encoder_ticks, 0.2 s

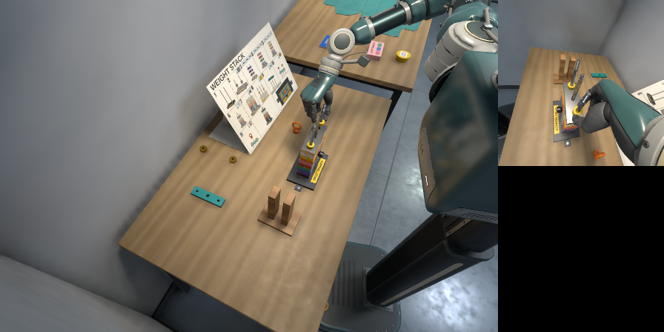R joints 96 107 -123 125 114 -47 -41, 278 -277 207, -24 24 -94, 70 71 1, 8, tips 15 30 124, 15 62 126, 7 44 67, -10 41 59, -21 39 54. Torso joints 765. Base. Camera 338 371 868, 15 -55 -82, -98 -21 -4
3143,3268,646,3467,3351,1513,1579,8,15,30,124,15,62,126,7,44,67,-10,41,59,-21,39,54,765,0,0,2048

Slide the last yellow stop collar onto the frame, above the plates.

3135,3251,617,3452,3355,1547,1555,0,17,35,124,16,55,124,7,44,67,-10,42,58,-20,39,54,765,0,0,2048
